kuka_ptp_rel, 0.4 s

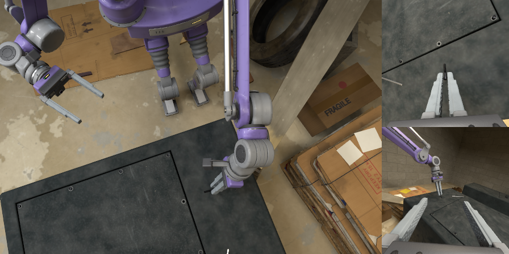R joints 60 22 154 92 97 76, 311 -350 938, 79 61 -10, 62 -77 15, 80. L joints -16 47 107 18 67 84, 616 -93 780, 16 -38 -91, -94 24 -26, 9. Torso joints 250. Camera 641 -181 1622, -26 9 -96, 33 94 0

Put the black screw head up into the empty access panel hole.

L: PTP_REL {A1 -6.60, A2 -1.99, A3 0.33, A4 -15.27, A5 -5.19, A6 2.48}
L: GRIP(0.1)
